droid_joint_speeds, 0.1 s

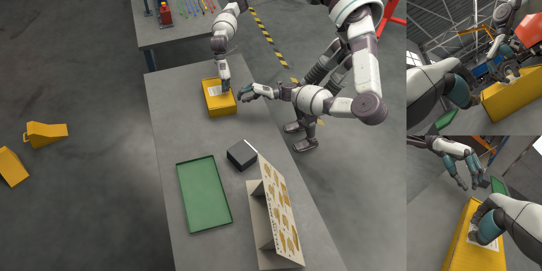R joints 90 30 -77 96 82 -57 -21, 692 79 895, 0 1 -100, 17 99 1, 22, tips 21 36 153, 30 79 155, 6 79 155. L joints 82 70 -102 129 -51 -59 118, 632 223 923, 77 -17 -62, -61 12 -79, 22, tips 22 -37 154, 33 -79 155, 9 -79 154. Torso joints 471. Base. Camera 1013 1292 2149, -7 -58 -81, -97 23 -8

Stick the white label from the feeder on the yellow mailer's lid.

[0.10, 0.04, 0.08, 0.14, 0.03, -0.13, 0.11, 0.74, -0.001, -0.043, 0.000, 0.000, 0.035, 0.000, -0.005, 0.043, -0.006, 0.19, 0.33, 0.05, 0.05, 0.21, 0.63, -0.02, 0.75, 0.000, 0.030, 0.000, 0.005, -0.034, 0.000, 0.000, -0.034, 0.000, 0.001, 0.000, 0.000, 0.00]
